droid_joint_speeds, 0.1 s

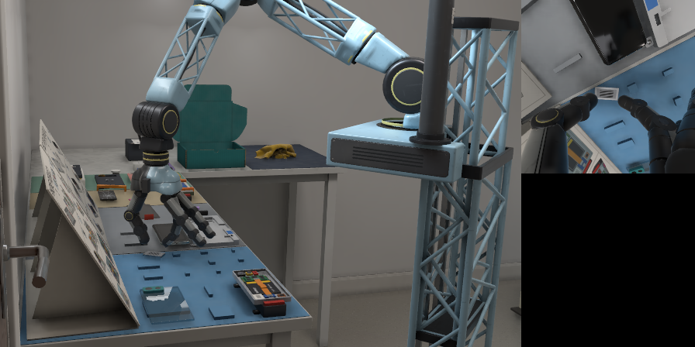R joints -16 56 40 107 -57 39 -106, 499 457 848, 0 0 -100, -95 -30 0, 32, tips 0 -29 176, 30 125 157, 0 26 178, -30 123 159. Torso joints 573. Base. Camera -505 1652 1336, 51 -84 -21, -85 -52 3

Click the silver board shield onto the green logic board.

[-0.03, 0.03, -0.04, 0.00, -0.02, -0.04, 0.07, 0.79, 0.000, 0.000, 0.000, 0.000, 0.000, 0.000, 0.000, 0.000, 0.000, 0.000, 0.000, 0.000, 0.000, 0.000, 0.000, 0.00]
